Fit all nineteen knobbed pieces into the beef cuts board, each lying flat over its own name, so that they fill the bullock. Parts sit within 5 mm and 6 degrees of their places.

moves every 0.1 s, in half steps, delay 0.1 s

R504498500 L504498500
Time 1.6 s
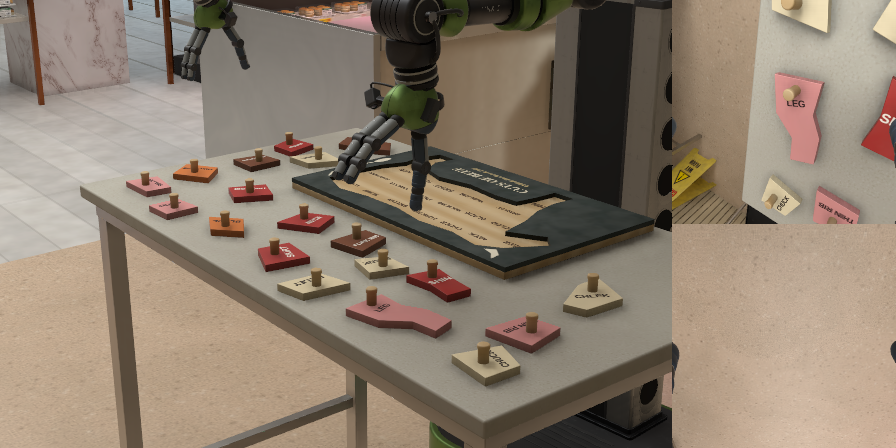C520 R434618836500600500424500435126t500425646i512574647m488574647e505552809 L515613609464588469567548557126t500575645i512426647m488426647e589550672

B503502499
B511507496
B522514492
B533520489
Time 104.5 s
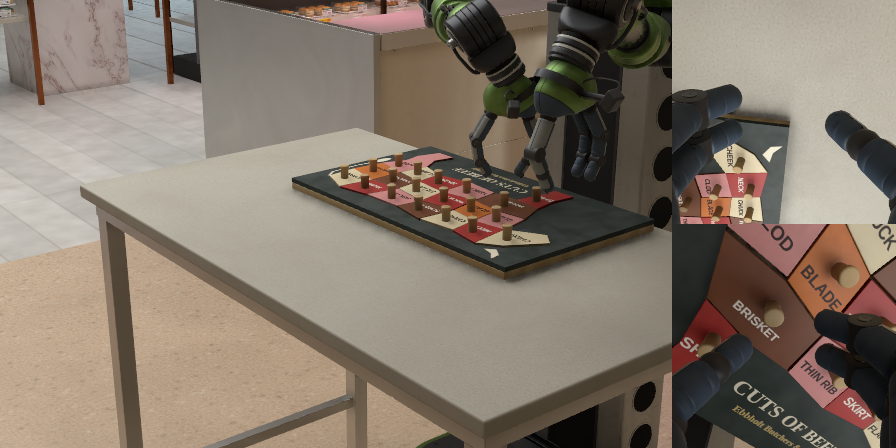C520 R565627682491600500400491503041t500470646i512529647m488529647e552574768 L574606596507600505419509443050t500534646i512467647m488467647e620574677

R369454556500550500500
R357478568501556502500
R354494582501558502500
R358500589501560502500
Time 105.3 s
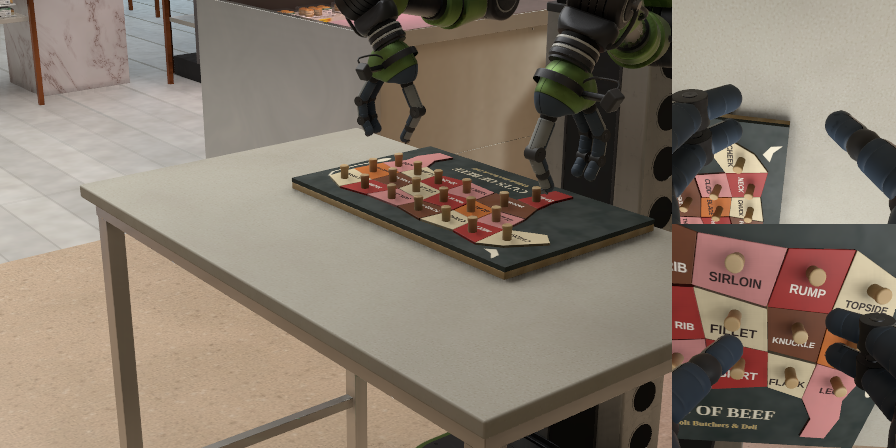C520 R518619709495600505424493564050t500466645i512533647m488533647e570571776 L574606596507600505419509443050t500534646i512467647m488467647e620574677

R387502627503560501500
R394502633503562501500
R401502640503562501500
R411502643503562503500
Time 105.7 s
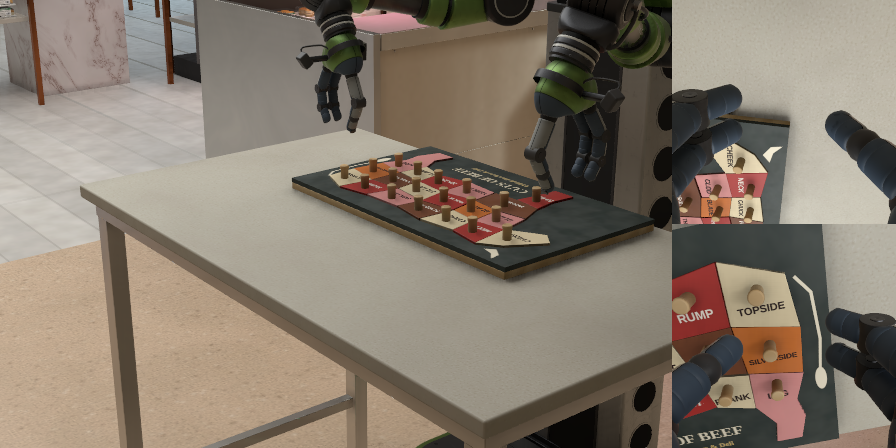C520 R498619731497600507453493588050t500466645i512533647m488533647e575572765 L574606596507600505419509443050t500534646i512467647m488467647e620574677

R426502636503558503500
R442502618503550501500
R462500584503534501500
R480500550503520501500
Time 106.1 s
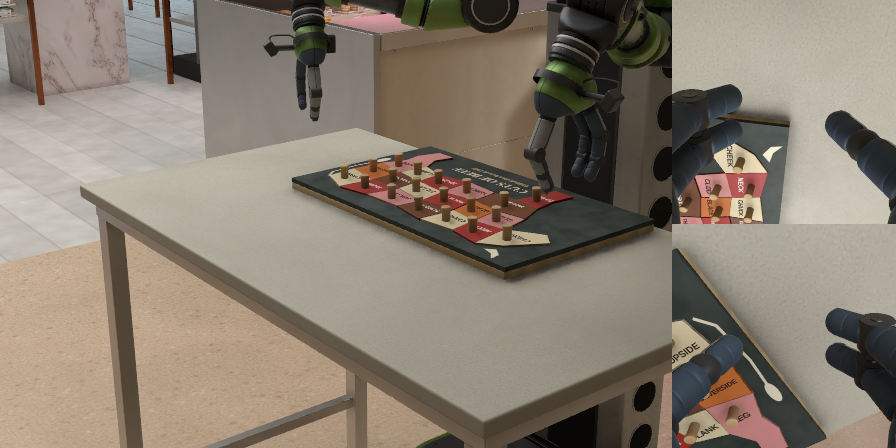C520 R486620754500600508485492598050t500466645i512533647m488533647e569573757 L574606596507600505419509443050t500534646i512467647m488467647e620574677

hold
hold
hold
hold
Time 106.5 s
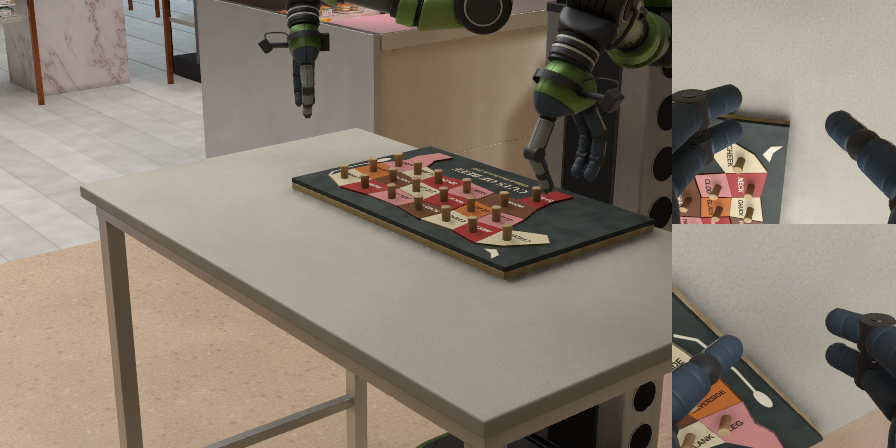C520 R484620758500600509490491599050t500466645i512533647m488533647e567574756 L574606596507600505419509443050t500534646i512467647m488467647e620574677

hold
hold
hold
hold
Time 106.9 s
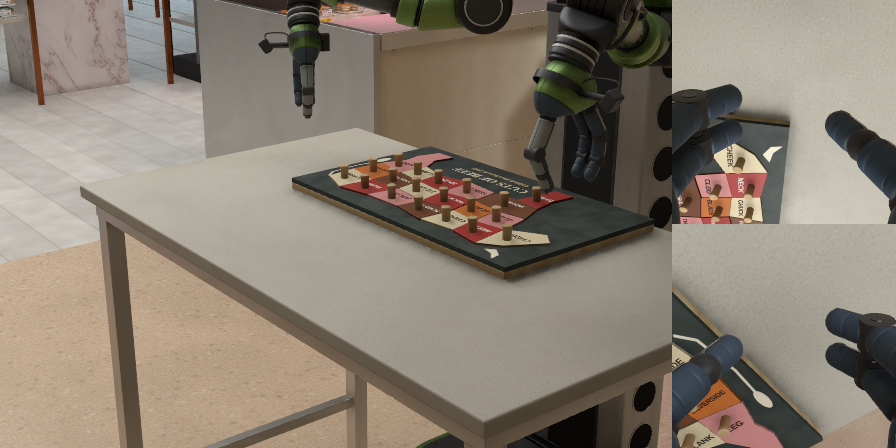C520 R484620758500600509490491599050t500466645i512533647m488533647e567574756 L574606596507600505419509443050t500534646i512467647m488467647e620574677

hold
hold
hold
hold
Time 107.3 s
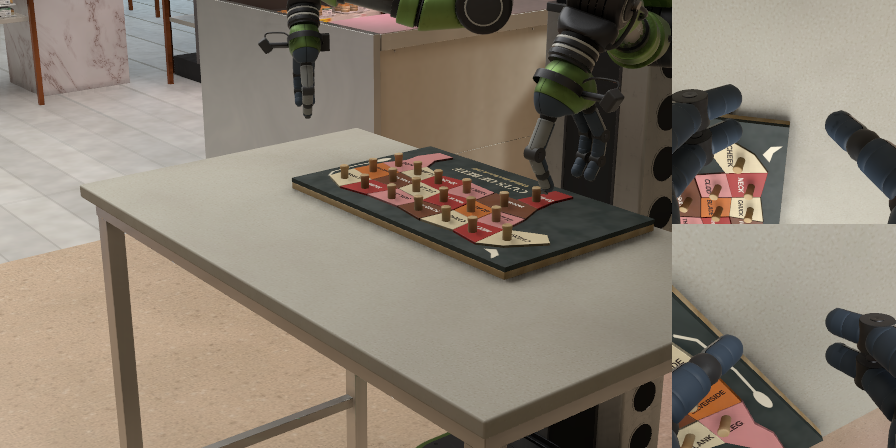C520 R484620758500600509490491599050t500466645i512533647m488533647e567574756 L574606596507600505419509443050t500534646i512467647m488467647e620574677

done
